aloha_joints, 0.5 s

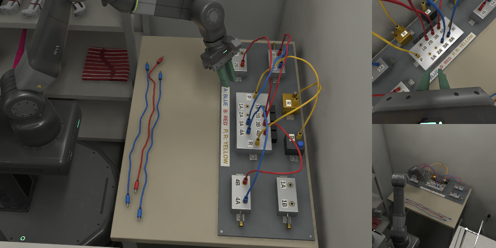R joints -21 39 75 -27 57 75, 670 81 912, 33 -28 -90, -65 -76 0, 20. Torso joints 329. Base. Camera 584 -811 1948, -3 57 -82, 100 5 0
[-0.365, 0.673, 1.308, -0.473, 0.988, 1.305, 0.18, 0.329, 0.000, 0.000, 0.000]

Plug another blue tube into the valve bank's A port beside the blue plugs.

[-0.344, 0.645, 1.245, -0.141, 1.213, 1.295, 0.18, 0.329, 0.000, 0.000, 0.000]
